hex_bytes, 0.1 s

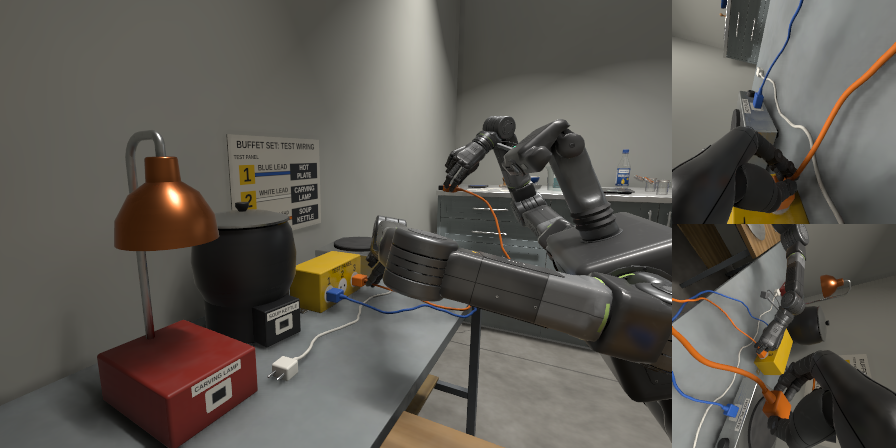R 354 85 1121, -42 84 35, -64 0 -77, 24, tips 15 26 124, 24 64 125, 6 65 125, -10 43 56, -22 41 51. L 90 335 978, -49 81 31, -53 0 -85, 0, tips 17 -40 124, 26 -50 126, 8 -58 124, -10 -41 58, -21 -40 53. Base. Camera 379, 0 17 98, 100 2 0

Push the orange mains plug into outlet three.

800800800800800800E8B8008008008008008008008008008008008008008008007F180E7F88057ED803FFF800800800800800800800800800800800800800800800800800800
